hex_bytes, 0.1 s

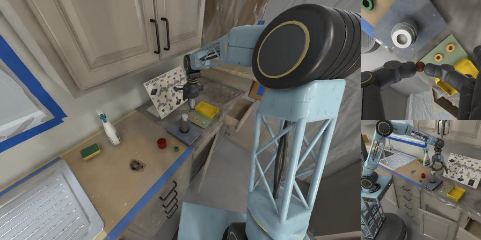R 63 516 648, -1 100 2, -7 -2 100, 11, tips 0 -19 158, 30 97 176, 0 15 160, -30 95 176. Base. Head 10 44. Camera 1640, 0 70 72, 100 0 0

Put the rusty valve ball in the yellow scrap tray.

7878CF80E7DC7E9A49FFF800800800800800800800800800800800800800800800800800
